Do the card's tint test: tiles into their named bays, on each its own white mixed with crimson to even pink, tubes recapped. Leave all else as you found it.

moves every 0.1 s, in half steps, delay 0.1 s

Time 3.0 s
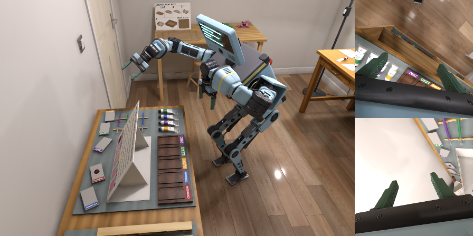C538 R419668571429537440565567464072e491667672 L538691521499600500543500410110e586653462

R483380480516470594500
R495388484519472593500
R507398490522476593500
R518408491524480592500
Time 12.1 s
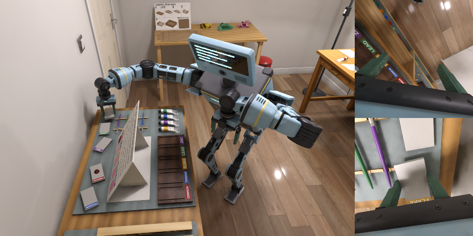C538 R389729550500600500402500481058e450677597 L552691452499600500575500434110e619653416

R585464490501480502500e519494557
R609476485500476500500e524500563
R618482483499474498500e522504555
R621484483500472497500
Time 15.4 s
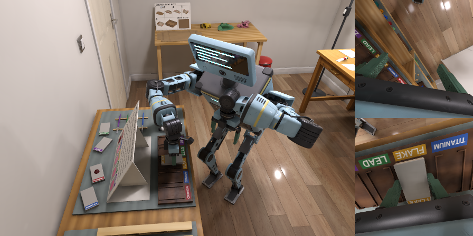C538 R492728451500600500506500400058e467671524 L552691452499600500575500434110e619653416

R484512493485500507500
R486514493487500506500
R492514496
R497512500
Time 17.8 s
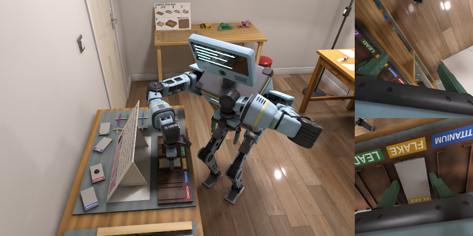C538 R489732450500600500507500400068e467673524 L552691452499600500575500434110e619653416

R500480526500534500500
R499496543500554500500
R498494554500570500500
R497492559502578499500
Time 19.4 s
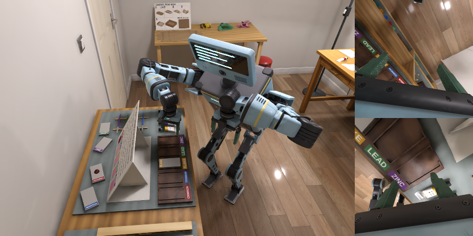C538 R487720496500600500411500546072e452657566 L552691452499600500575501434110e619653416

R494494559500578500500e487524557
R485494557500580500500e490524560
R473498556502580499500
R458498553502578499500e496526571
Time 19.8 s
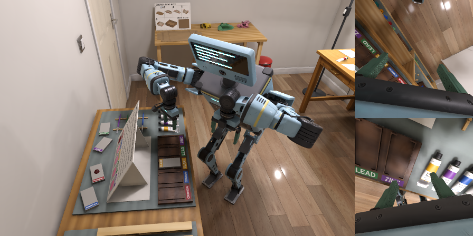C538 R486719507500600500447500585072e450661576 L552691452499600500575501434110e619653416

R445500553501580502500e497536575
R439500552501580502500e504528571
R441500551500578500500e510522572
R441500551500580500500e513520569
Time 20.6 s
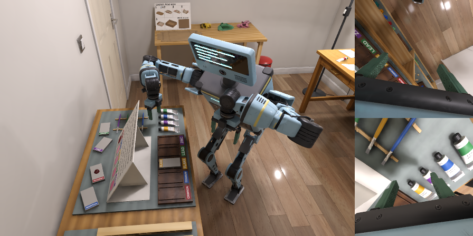C538 R461719529500600499559501581072e453672606 L552691452499600500575501434110e619652416

R381502497501568502500
R375506489500558500500e492490475
R374510485500544500500
R371514482500530503500
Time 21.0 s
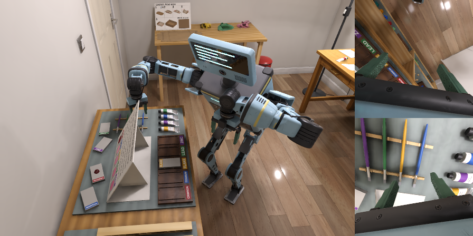C538 R437719530501600500591499541072e453673605 L552691452499600500575500434110e619652416

R375520481500520503500
R380520480500516503500
R384518482500514503500
R398518483498512501500
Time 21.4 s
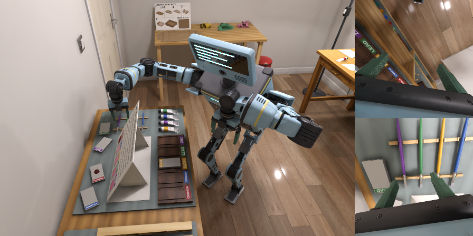C538 R409723527501600500597499522072e450672593 L552691452499600500575500434110e619652416

R412520484500510500500
R425520484501508502500
R449520488500506503500
R472520492
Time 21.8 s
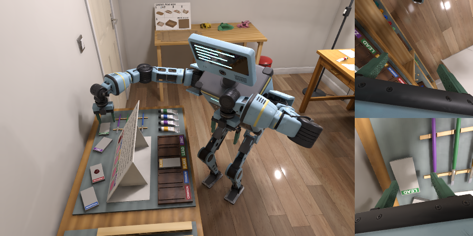C538 R390727525501600500599499513072e448674574 L552691452499600500575500434110e619652416

R488512495
hold
R500500497
hold
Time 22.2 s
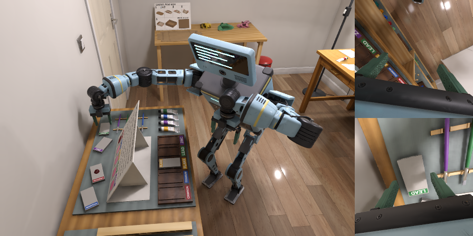C538 R386729524500600500599500512072e448676570 L552691452499600500575500434110e619652416

R500502500
R500510500
R501520502
R500530503
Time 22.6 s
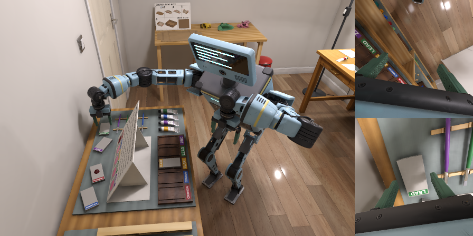C538 R386731524500600500599500512072e448676570 L552691452499600500575500434110e619652416

R498532501
R500526500
R500516500
R500508500
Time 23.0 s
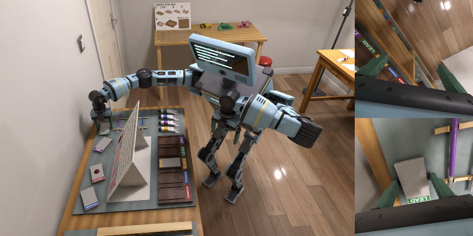C538 R386737524500600500599500512072e448679570 L552691452499600500575500434110e619652416

hold
hold
R500498500500498500495
hold
R500500500500500500495
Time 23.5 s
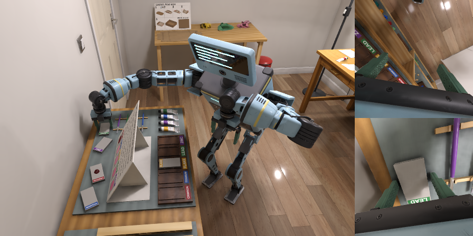C538 R386737524500600500599500513067e448679570 L552691452499600500575500434110e619652416

hold
R500500500500500500495
hold
R500500500500500500495
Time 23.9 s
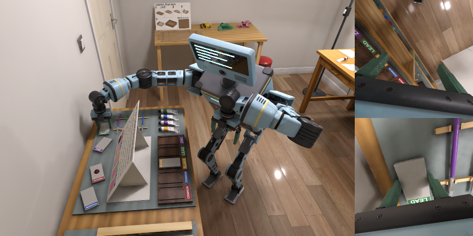C538 R386737524500600500599500513058e448679570 L552691452499600500575500434110e619652416

hold
R500500500500500500495
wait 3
R500482500
R501464502
R508442501500494500500
R520430502500484500500e502460524
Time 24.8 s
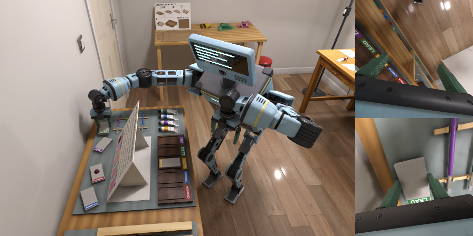C538 R386734524500600500599500513058e448678571 L552691452499600500575500434110e619652416

R543434506500464500500
R566446508500446500500
R580452509500434500500
R589452510500426500500
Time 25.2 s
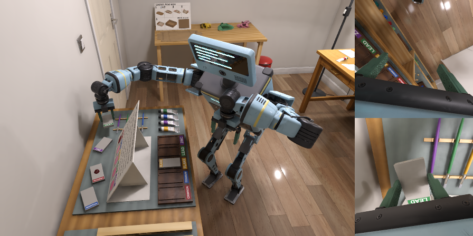C538 R395721525500600500593500537058e448670581 L552691452499600500575500434110e619653416

R594450511499422498500
R597448511500422497500
R595450512502422499500
R597450511502420499500e512492540
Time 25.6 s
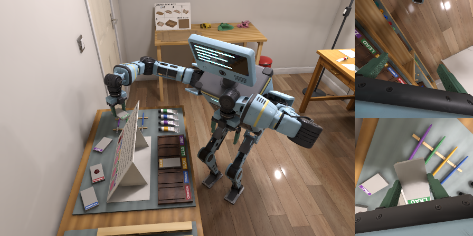C538 R414710527500600500559500581058e451669595 L552691452499600500575500434110e619653416

R594450511500420497500e511490532
R593450509499422498500e510488525
R596456504500422500500
R600464496502422499500
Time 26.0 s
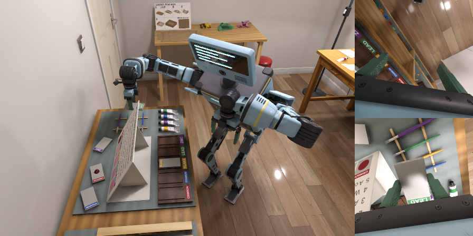C538 R435700530500600500503500600058e453667602 L552691452499600500575500434110e619653416

R599476478502420499500
R592488461500420497500
R580496450500420497500e493476451
R568500447499420498500e494478445
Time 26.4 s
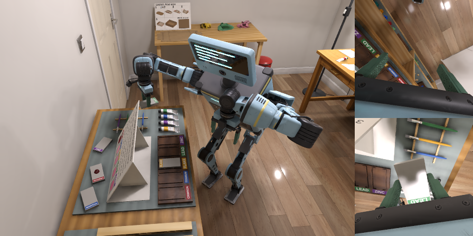C538 R456695526499600500447500585058e453664599 L552691452499600500575500434110e619653416

R561500448500422500500e496478444
R559500449500422500500
R555502447499424498500
R552508447500422497500
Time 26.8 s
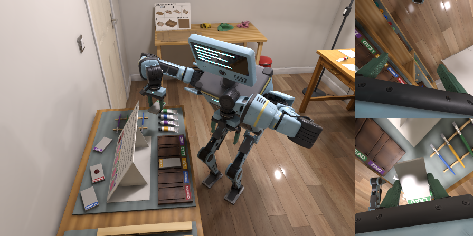C538 R471695513499600500406499533058e451659583 L552691452499600500575500434110e619653416

R541520446502424499500
R531532443500424500500e499506439
R524542444500422500500e500512440
R521544444499422498500e500520443
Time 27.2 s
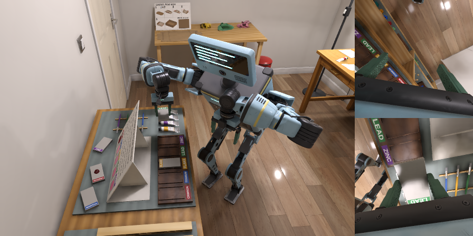C538 R480700500500600500403500475058e451660569 L552691452499600500575500434110e619653416

R520546442499422498500e501524442
R521544441498422501500e506522438
R523544443498422501500e507526440
R521544444500422500500e510528440
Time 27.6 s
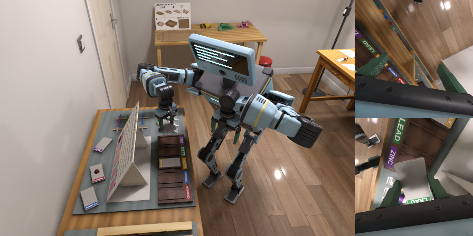C538 R483709489500600500428500430058e452664559 L552691452499600500575500434110e619652416

R521544444500422500500e511526441
R521546444500424500500e515528443
R519544451499432498500e515528452
R515544459499444498500e514524460
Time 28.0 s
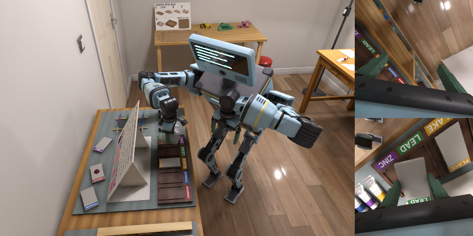C538 R488720477500600500478500402058e454670546 L552691452499600500575500434110e619653416

R509536477498466501500
R504528492
R500514500500498500500
R500504500
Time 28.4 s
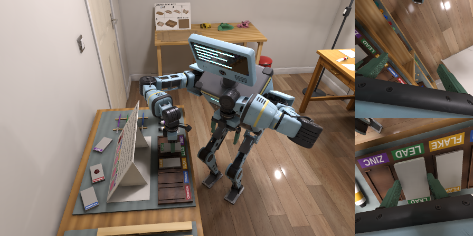C538 R490728471500600500506500400058e456675540 L552691452499600500575500434110e619652416

hold
hold
R492502499493500504500
R486508499488500507500
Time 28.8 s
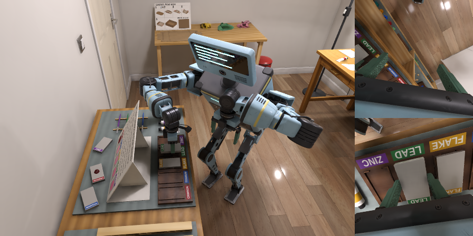C538 R490729471500600500506500400058e456675540 L552691452499600500575500434110e619652416

R486510499488500507500
R490510498489498506500
R493512501493500504500
R497512500
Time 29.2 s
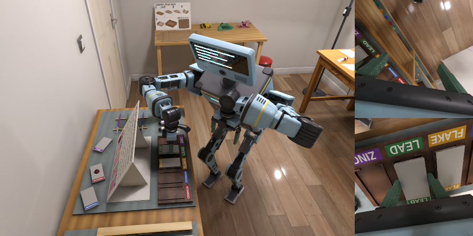C538 R487731471495599491507491401058e454676544 L552691452499600500575500434110e619652416

R500506500
R503502503
R504500505
R505500506
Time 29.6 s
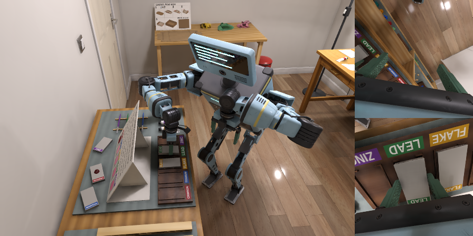C538 R487733471495599490507491401058e454677545 L552691452499600500575500434110e619652416

R503500503506500498500
R500504500511500494500
R500508500513500494500
R500508500512500495500
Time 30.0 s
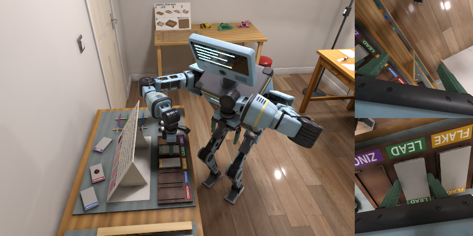C538 R488734471498600495506496400058e454678544 L552691452499600500575500434110e619652416

R500504500507500496500
hold
hold
R500500500500500500510
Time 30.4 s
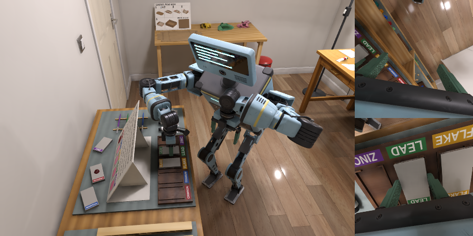C538 R488734471500600500507500400058e455679541 L552691452499600500575500434110e619652416

hold
hold
hold
R500496500
R500468500
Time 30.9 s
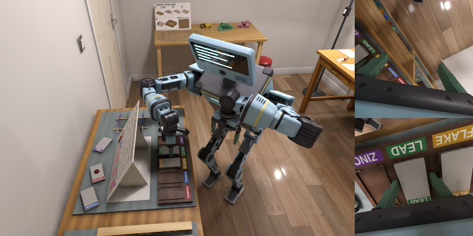C538 R488734471500600500507500400068e455679541 L552691452499600500575500434110e619652416

R499442498
R499454498
R500482500
hold
